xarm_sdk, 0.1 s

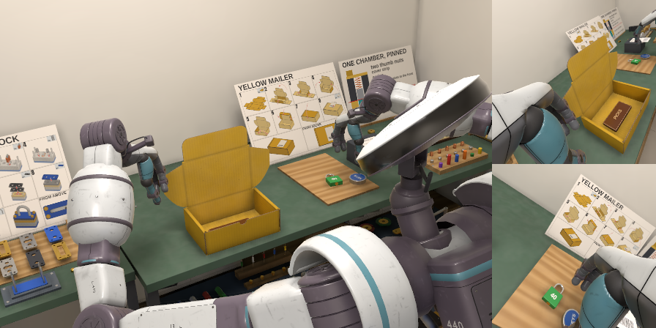R 808 -363 1014, -1 0 -100, 100 -3 -1, 78, tips 21 9 153, 30 107 155, 6 107 155. L 777 272 1088, -14 -22 -97, -84 54 0, 36, tips 21 -30 153, 30 -86 155, 6 -86 155. Base. Camera -561 690 1849, 80 -40 -45, -47 -88 -5
right.set_servo_cartesian([807.8, -362.6, 1014.1, -179.7, -0.2, 88.1])
right.set_gripper_position(556)
right.move_thumb(21.5, 8.7, 153.4)
right.move_index(29.8, 107.1, 154.7)
right.move_middle(5.7, 106.9, 154.5)
left.set_servo_cartesian([776.9, 271.7, 1087.6, 179.9, -15.0, -122.6])
left.set_gripper_position(256)
left.move_thumb(21.0, -29.7, 153.1)
left.move_index(29.5, -85.8, 155.0)
left.move_middle(5.5, -86.1, 154.7)
base.move(0.0, 0.0, 0.0)

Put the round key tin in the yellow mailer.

right.set_servo_cartesian([824.9, -403.2, 989.1, -179.9, -0.1, 88.0])
right.set_gripper_position(559)
right.move_thumb(21.6, 8.4, 153.4)
right.move_index(29.8, 107.3, 154.7)
right.move_middle(5.8, 107.7, 154.5)
left.set_gripper_position(257)
left.move_thumb(21.1, -29.5, 153.1)
left.move_index(29.5, -85.8, 154.9)
left.move_middle(5.5, -86.2, 154.6)
base.move(-0.2, 0.0, 0.0)
